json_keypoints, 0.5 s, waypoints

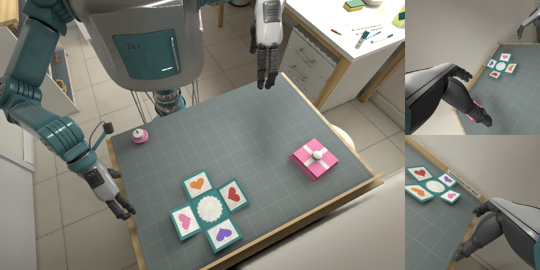R 592 -85 101, -5 13 -99, 93 36 0, 96, tips 15 -12 123, 21 105 124, 4 106 125. L 398 295 324, 0 0 -100, -100 3 0, 96, tips 15 12 123, 21 -105 124, 4 -106 125. Base. Camera 786 135 695, -51 2 -86, 11 99 -4
{"right": {"points": [598.2, -100.5, 220.0, 538.2, -105.5, 101.1, 646.6, -64.1, 101.3], "thumb": [15.1, -11.7, 123.2], "index": [21.2, 105.1, 124.4], "middle": [4.0, 106.2, 125.3]}, "left": {"points": [397.8, 294.9, 444.2, 339.8, 296.4, 324.3, 455.7, 293.3, 324.2], "thumb": [15.1, 11.7, 123.2], "index": [21.2, -105.1, 124.4], "middle": [4.1, -106.1, 125.3]}, "base": [0.0, 0.0, 0.000]}

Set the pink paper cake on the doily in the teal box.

{"right": {"points": [607.2, -89.4, 221.1, 558.7, -90.2, 102.1, 644.5, -57.4, 102.4], "thumb": [15.3, 3.3, 124.5], "index": [21.1, 91.7, 125.6], "middle": [4.1, 94.1, 125.3]}, "left": {"points": [389.0, 214.3, 412.9, 346.0, 230.6, 292.9, 432.1, 199.0, 292.8], "thumb": [15.4, -3.3, 124.5], "index": [21.1, -91.7, 125.6], "middle": [4.2, -94.0, 125.3]}, "base": [0.0, -0.1, 0.000]}
